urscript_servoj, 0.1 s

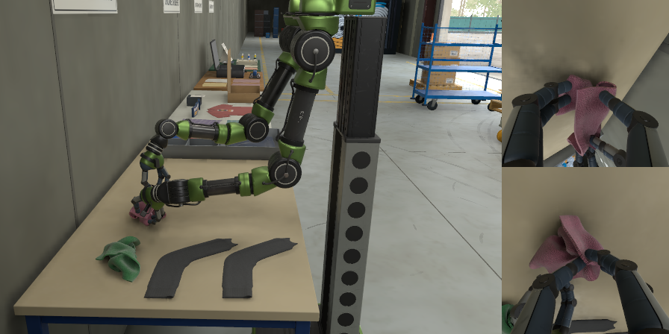R joints -21 23 77 12 -65 160, 617 7 919, -4 -4 -100, -77 -64 5, 8, tips 0 -7 146, 12 8 147, -12 29 147. L joints 2 5 79 70 -31 127, 631 117 866, 38 -50 -78, 86 -12 50, 40, tips 0 29 146, 12 -28 146, -12 -28 147. Torso joints 713. Base. Camera 254 1590 1556, 0 -95 -32, -100 -1 2
servoj([-0.3723, 0.3980, 1.3491, 0.2061, -1.1313, 2.7894]) # right
rq_move(239) # right
set_thumb([0.000, -0.007, 0.146]) # right
set_index([0.012, 0.008, 0.147]) # right
set_middle([-0.012, 0.029, 0.147]) # right
servoj([0.0367, 0.0786, 1.3729, 1.2279, -0.5454, 2.2113]) # left
rq_move(174) # left
set_thumb([0.000, 0.029, 0.146]) # left
set_index([0.012, -0.028, 0.146]) # left
set_middle([-0.012, -0.028, 0.147]) # left
set_torso([0.713])
set_base([0.000, 0.000, 0.0000])

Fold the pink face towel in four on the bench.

rq_move(255) # right
set_thumb([0.000, 0.020, 0.130]) # right
set_index([0.012, -0.019, 0.134]) # right
servoj([0.0332, 0.0832, 1.3581, 1.2432, -0.5384, 2.1935]) # left
set_thumb([0.000, 0.029, 0.145]) # left
set_middle([-0.012, -0.029, 0.146]) # left
